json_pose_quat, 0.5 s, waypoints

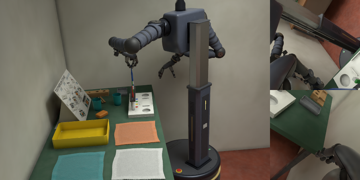R 249 -60 79, 0 0 -100, 71 70 0, 96, tips 15 -12 123, 21 106 124, 4 106 125, -13 107 122, -28 104 102. L 215 333 281, 25 -22 -94, 68 73 1, 4, tips 15 -34 125, 23 -48 125, 7 -57 126, -10 -42 60, -21 -40 54. Base. Camera -1300 1572 906, 71 -59 -38, -66 -75 -7
{"right": {"position": [0.249, -0.060, 0.079], "rotation": [0.000, 0.384, 0.923, 0.000], "gripper": 0.096, "thumb": [0.015, -0.012, 0.123], "index": [0.021, 0.106, 0.124], "middle": [0.004, 0.106, 0.125], "ring": [-0.013, 0.107, 0.122], "little": [-0.028, 0.104, 0.102]}, "left": {"position": [0.215, 0.333, 0.281], "rotation": [0.158, 0.363, 0.917, -0.057], "gripper": 0.004, "thumb": [0.015, -0.034, 0.125], "index": [0.023, -0.048, 0.125], "middle": [0.007, -0.057, 0.126], "ring": [-0.010, -0.042, 0.060], "little": [-0.021, -0.040, 0.054]}, "base": [0.000, 0.000, 0.000]}

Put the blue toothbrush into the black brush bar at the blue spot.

{"left": {"position": [0.214, 0.334, 0.233], "rotation": [0.153, 0.393, 0.905, -0.052], "gripper": 0.000, "thumb": [0.015, -0.043, 0.122], "index": [0.024, -0.050, 0.125], "middle": [0.006, -0.051, 0.123], "ring": [-0.010, -0.042, 0.059]}}
